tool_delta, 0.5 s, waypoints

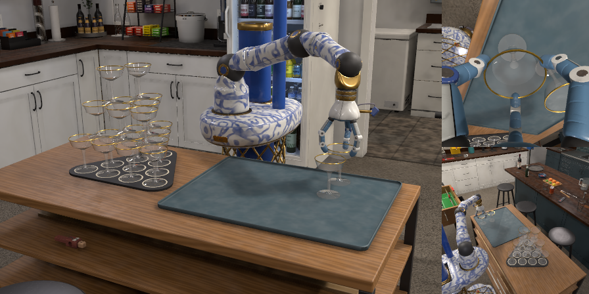R 354 518 1565, -5 100 -7, -47 -8 -88, 77, tips 0 -46 147, 40 23 146, -40 24 147. Base. Camera 633, -1 31 95, 100 2 0

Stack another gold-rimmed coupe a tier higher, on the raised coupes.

R494504478500500500484t500509498i488493498m512492498 B500500500
